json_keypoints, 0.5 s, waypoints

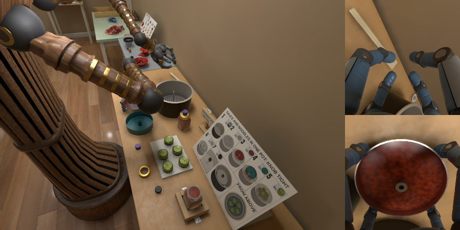R 413 64 28, 0 0 -100, 86 51 0, 159, tips 0 -92 180, 89 0 179, 0 87 179, -89 0 179. L 742 238 199, 77 0 -64, 59 41 70, 44, tips 0 32 179, 32 0 179, 0 -32 179, -31 0 179. Base. Camera 309 -892 804, 27 67 -69, 94 -35 3
{"right": {"points": [413.5, 63.6, 148.1, 336.1, 18.3, 28.2, 490.1, 109.7, 28.1], "thumb": [0.0, -91.8, 179.8], "index": [88.6, -0.3, 179.2], "middle": [-0.1, 86.9, 179.5], "ring": [-89.5, -0.2, 179.1]}, "left": {"points": [649.8, 238.6, 276.3, 760.4, 251.3, 221.4, 722.9, 225.2, 176.8], "thumb": [0.0, 31.9, 179.1], "index": [31.6, -0.3, 178.8], "middle": [0.2, -31.5, 179.0], "ring": [-31.4, 0.0, 179.0]}, "base": [0.0, 0.0, 0.000]}

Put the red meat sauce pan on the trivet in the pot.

{"right": {"points": [415.8, 62.1, 218.5, 344.9, 20.6, 98.6, 486.1, 104.3, 98.5], "thumb": [0.0, -82.0, 180.8], "index": [67.7, 0.7, 180.3], "middle": [-0.1, 67.9, 180.5], "ring": [-67.5, 1.0, 180.1]}, "left": {"points": [649.9, 238.5, 276.3, 760.5, 251.3, 221.3, 723.0, 225.2, 176.9], "thumb": [0.0, 31.3, 179.1], "middle": [0.2, -31.2, 178.7], "ring": [-30.8, 0.0, 178.7]}}
